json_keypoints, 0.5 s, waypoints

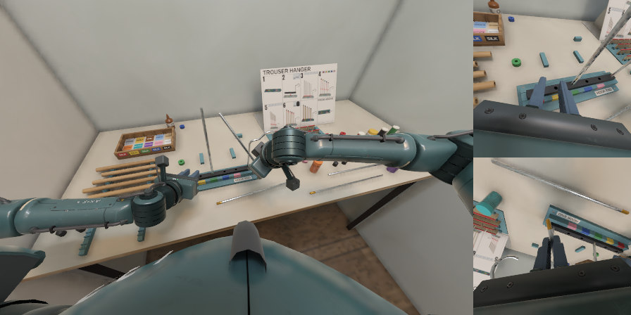R 457 -49 904, 52 18 -84, -71 64 -30, 7. L 440 173 864, 86 -12 -49, -14 -99 0, 24. Base. Head 3 46. Camera 110 4 1288, 70 3 -72, 5 -100 0
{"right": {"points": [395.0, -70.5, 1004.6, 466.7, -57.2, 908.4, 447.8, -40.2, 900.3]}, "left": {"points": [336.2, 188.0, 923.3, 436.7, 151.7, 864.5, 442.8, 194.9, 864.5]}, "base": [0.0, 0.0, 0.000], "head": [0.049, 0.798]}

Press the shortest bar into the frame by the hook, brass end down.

{"right": {"points": [392.1, -21.0, 968.6, 488.2, 1.5, 899.5, 480.3, 20.1, 897.6]}, "left": {"points": [336.3, 188.0, 923.1, 436.8, 151.7, 864.2, 442.9, 194.9, 864.2]}, "base": [0.2, -0.2, 0.000], "head": [0.052, 0.796]}
